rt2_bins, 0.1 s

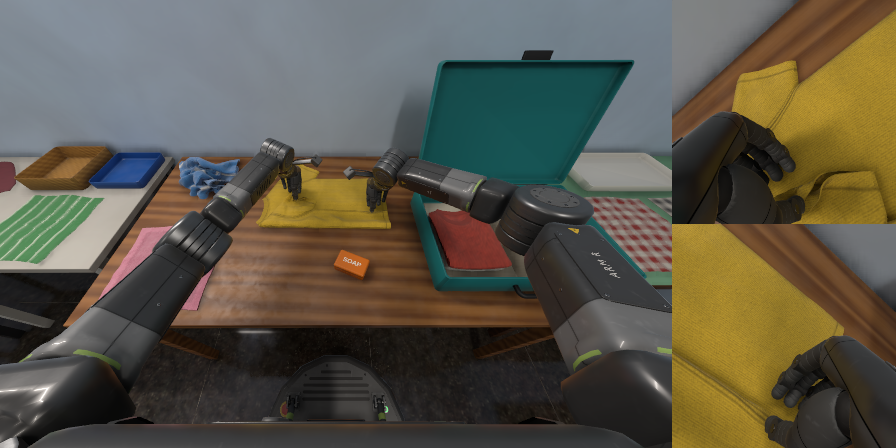R 623 -120 31, -19 0 -98, 98 0 -19, 16, tips 15 32 124, 21 62 125, 4 62 125, -12 62 121, -28 64 109. L 685 141 30, -16 0 -99, -99 0 16, 22, tips 15 -28 124, 21 -66 125, 4 -65 125, -12 -66 122, -28 -68 109. Base. Head 0 48. Camera 103 0 590, 62 0 -78, 0 -100 0

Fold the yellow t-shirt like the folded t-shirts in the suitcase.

0 131 128 129 128 124 128 192 128 126 128 128 129 128 128 129 128 128 130 128 128 130 128 131 128 129 128 124 128 182 128 129 128 128 127 128 128 126 128 128 127 128 128 126 128 128 128 128 128 128
